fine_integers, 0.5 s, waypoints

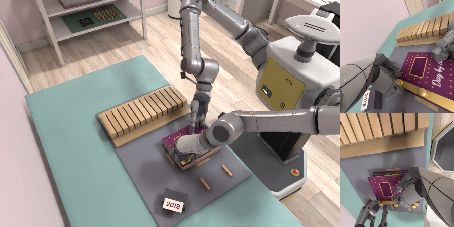R 578 29 85, 62 76 -18, -12 -14 -98, 0, tips 17 39 134, 17 63 135, 6 47 80, -11 43 71. L 660 129 70, -2 0 -100, -82 57 1, 26, tips 15 -29 134, 26 -71 136, 7 -72 135, -11 -44 71. Base. Camera 935 540 853, -30 -59 -75, -89 45 1
57800,2906,8473,-16765,6024,-4947,0,1664,3896,13410,1725,6302,13516,621,4706,8034,-1064,4323,7138,66039,12911,7016,14421,-27738,-50,2587,1506,-2943,13440,2588,-7138,13572,705,-7162,13501,-1072,-4361,7088,0,0,0

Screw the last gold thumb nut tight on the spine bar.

57914,2843,8183,-16697,5985,-4992,134,1636,3880,13412,1716,6311,13515,595,4990,8246,-1062,4326,7111,66214,13066,6983,25253,-18649,27,2634,1460,-2960,13436,2587,-7141,13570,704,-7166,13498,-1071,-4370,7091,4,-3,0
